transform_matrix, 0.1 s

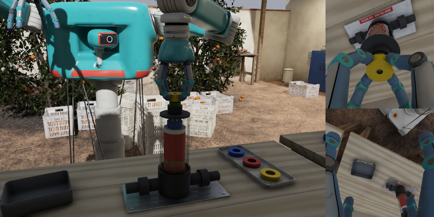R 351 -114 427, -1 0 -100, 0 100 0, 126, tips 0 -73 123, 72 0 123, 0 72 123, -72 0 123. L 547 315 260, 0 -1 -100, -67 74 -1, 28, tips 0 20 122, 21 0 122, 0 -21 122, -22 0 122. Base. Camera 1150 318 386, -97 -5 -26, -5 100 0
right matrix: -1.000 0.000 -0.010 0.351 0.000 1.000 0.001 -0.114 0.010 0.001 -1.000 0.427; gripper: 0.126; thumb: 0.000 -0.073 0.123; index: 0.072 0.000 0.123; middle: 0.000 0.072 0.123; ring: -0.072 0.000 0.123
left matrix: -0.738 -0.674 -0.002 0.547 -0.674 0.738 -0.010 0.315 0.008 -0.006 -1.000 0.260; gripper: 0.028; thumb: 0.000 0.020 0.122; index: 0.021 0.000 0.122; middle: 0.000 -0.021 0.122; ring: -0.022 0.000 0.122
base: 0.000 0.000 0.000

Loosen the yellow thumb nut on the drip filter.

right matrix: -1.000 0.000 -0.009 0.351 0.000 1.000 0.001 -0.115 0.009 0.001 -1.000 0.427
left matrix: -0.750 -0.661 -0.003 0.548 -0.661 0.750 -0.010 0.316 0.009 -0.005 -1.000 0.261; gripper: 0.014; thumb: 0.000 -0.002 0.109; index: -0.010 0.000 0.102; middle: 0.000 0.011 0.101; ring: 0.009 0.000 0.102
